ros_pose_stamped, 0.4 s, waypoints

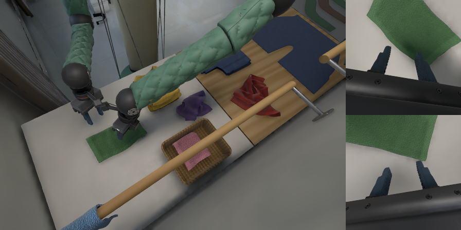R 717 -120 107, 31 2 -95, 83 -49 26, 52. L 787 9 106, 16 -25 -95, -84 47 -26, 50. Base. Camera 1031 163 798, -42 6 -91, 4 100 5
right_pose: {position: {x: 0.7173, y: -0.1197, z: 0.1069}, orientation: {x: 0.853, y: 0.498, z: 0.141, w: 0.073}}
right_gripper: {position: 0.0517}
left_pose: {position: {x: 0.7870, y: 0.0090, z: 0.1057}, orientation: {x: -0.492, y: 0.857, z: -0.151, w: 0.006}}
left_gripper: {position: 0.0499}
base: {forward: 0.0000, left: 0.0000, turn_left: 0.000}

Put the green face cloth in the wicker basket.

right_pose: {position: {x: 0.7190, y: -0.0972, z: 0.0988}, orientation: {x: 0.905, y: 0.401, z: 0.141, w: 0.029}}
right_gripper: {position: 0.0557}
left_pose: {position: {x: 0.7997, y: -0.0080, z: 0.0985}, orientation: {x: -0.399, y: 0.909, z: -0.105, w: -0.054}}
left_gripper: {position: 0.0539}
